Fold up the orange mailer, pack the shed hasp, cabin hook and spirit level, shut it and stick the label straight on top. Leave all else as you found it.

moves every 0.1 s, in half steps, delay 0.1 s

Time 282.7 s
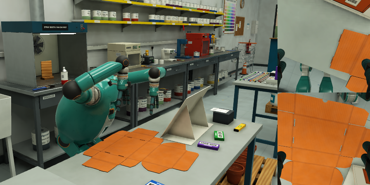C514 R478605615500600500525500597126t500425646i512574647m488574647e420577581 L525628680500600499475499403126t500575645i512426647m488426647e537582753

hold
R500494500 L500496500
R498484499e500488500 L500482500e498492499
R497468501e500474500 L500466500e496478499
R497456501499500497500e499464502 L498454499499500497500e494466500
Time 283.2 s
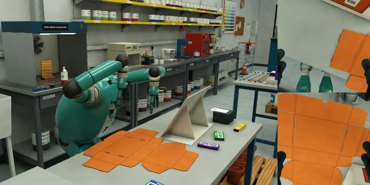C514 R478602614500600500525500597126t500425646i512574647m488574647e420576581 L525625680500600499475499403126t500575645i512426647m488426647e537582753

R500452500e501460503 L500452500e492464499
R500456500e499458504 L500458500e492464499
R500460500e494456504 L500462500e491462501
R498460499e490454505 L500460500e489460501
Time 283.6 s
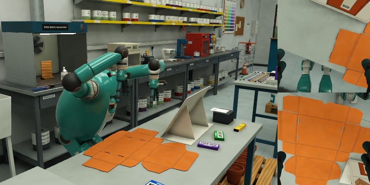C514 R478591615501600499525500597126t500425646i512574647m488574647e420565582 L524614680501600499475499403126t500575645i512426647m488426647e534572753

R497458501499500497500e490450505 L498456499501500498500e487456502
R497460501e487450506 L497460501e487456502
R500460500e487446506 L499460502e484454505
R500458500e487440508 L500458500e482450504
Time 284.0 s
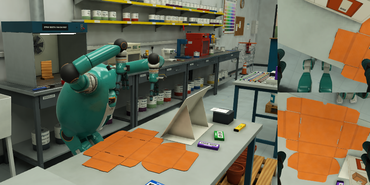C514 R477583615502600499525501597126t500425646i512574647m488574647e418556582 L524605680502600499475500403126t500575645i512426647m488426647e532564753

R500456500e484436511 L500456500e477448505
R500458500e480430514 L500460500e475450506
R501468498499500502500e477424520 L500470500e471456505
R503484499e475424523 L503488499499500502500e473470504
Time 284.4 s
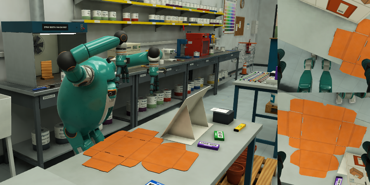C514 R477573615502600499525500597126t500425646i512574647m488574647e414542585 L524595680502600499475500403126t500575645i512426647m488426647e527552754

R505500497501502504500e477436526 L504504499501500504500
R506510496e492466516 L502510501
hold
hold
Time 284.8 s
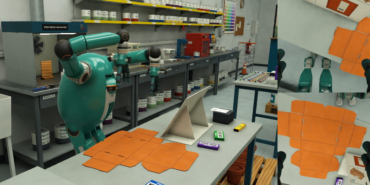C514 R479573615499600500525500597126t500425646i512574647m488574647e411529590 L525597680499600500475500403126t500575645i512426647m488426647e524550754

hold
E556500
L500498500
hold
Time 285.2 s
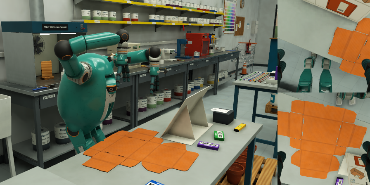C514 R478573614500600500525500597126t500425646i512574647m488574647e410529590 L524596680500600499475499403126t500575645i512426647m488426647e524549754

hold
hold
hold
hold
E514501
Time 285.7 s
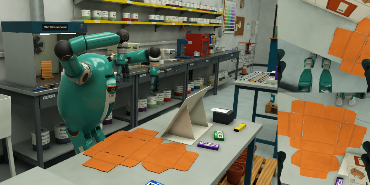C514 R478573614500600500525500597126t500425646i512574647m488574647e410529590 L525596680500600499475499403126t500575645i512426647m488426647e524549754

E541503
E575506
E604509
E622511
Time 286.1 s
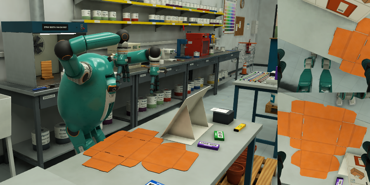C514 R478573614500600500525500597126t500425646i512574647m488574647e410529590 L525596680500600499475499403126t500575645i512426647m488426647e524549754

E622510
E606509
E575506
hold
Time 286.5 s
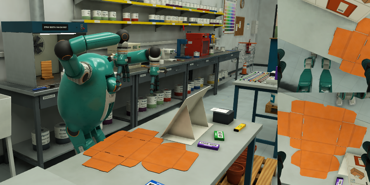C514 R478573614500600500525500597126t500425646i512574647m488574647e410529590 L525596680500600499475499403126t500575645i512426647m488426647e524549754

hold
hold
hold
hold
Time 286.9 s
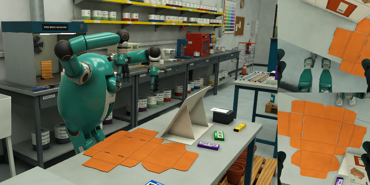C514 R478573614500600500525500597126t500425646i512574647m488574647e410529590 L525596680500600499475499403126t500575645i512426647m488426647e524549754

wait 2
B500499500
B499496498
B497492496
B496487494
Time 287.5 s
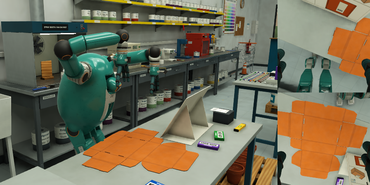C514 R478573614499600500525501597126t500425646i512574647m488574647e410529589 L524596679500600499475499403126t500575645i512426647m488426647e523549753

B495483492
B494479490
B493476488
B492472486
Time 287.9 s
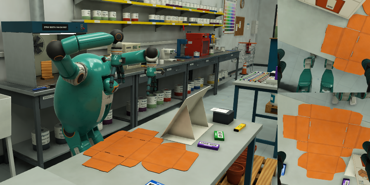C514 R470573605500600500528500596126t500425646i512574647m488574647e403529583 L518596669500600499472499404126t500575645i512426647m488426647e520549744

B491470485
B491467484
B490466483
R500500500 B489464483
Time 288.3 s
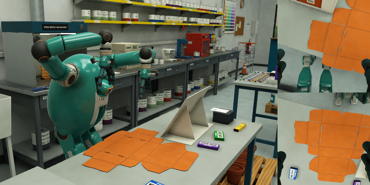C514 R457573590500600500532500595126t500425646i512574647m488574647e390529572 L508596652500600499468499405126t500575645i512426647m488426647e514549728

B489464483
B489463482
B489464482
B490464482
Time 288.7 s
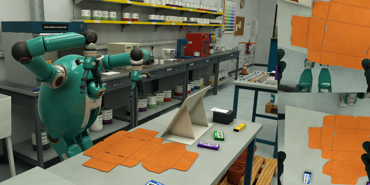C514 R441573574500600500538500593126t500425646i512574647m488574647e373529560 L496596633500600499462499407126t500575645i512426647m488426647e506549709

B490466483
B490467484
B491469485
B492472487
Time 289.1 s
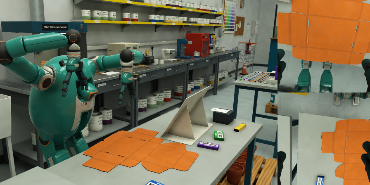C514 R425573560500600500542500591126t500425646i512574647m488574647e356529549 L483596616500600500458500409126t500575645i512426647m488426647e497549691

B493475488
B494479490
B495483491
B496487493
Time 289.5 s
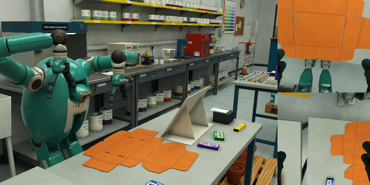C514 R414573550500600500545500589126t500425646i512574647m488574647e344529541 L474596604500600500455500411126t500575645i512426647m488426647e490549678

B497491496
B499495498
hold
hold
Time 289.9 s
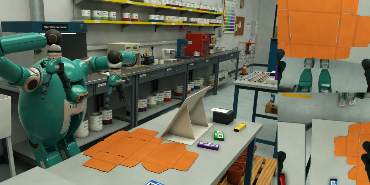C514 R410573547500600500547500589126t500425646i512574647m488574647e339529539 L470595600500600500453500411126t500575645i512426647m488426647e487549673

hold
hold
hold
hold
